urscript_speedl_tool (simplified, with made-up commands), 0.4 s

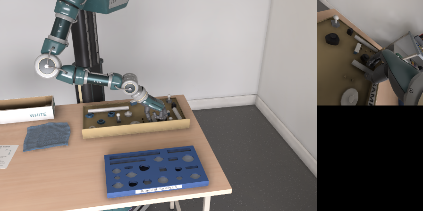R -16 828 1326, 0 100 1, 99 0 17, 23, tips 15 28 125, 23 66 126, 6 66 126, -10 40 66, -22 39 59. Base. Camera 1600, 0 49 87, 100 0 0

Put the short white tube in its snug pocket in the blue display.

speedl(in_tool([0.000, 0.000, 0.010, 0.00, 0.00, 0.00]), a=5)
rq_move(195)
set_thumb([0.000, 0.000, 0.000])
set_index([0.000, 0.000, 0.000])
set_middle([0.000, 0.000, 0.000])
set_ring([0.000, 0.000, 0.000])
set_little([0.000, 0.000, 0.000])
set_base([0.000, 0.000, 0.000])
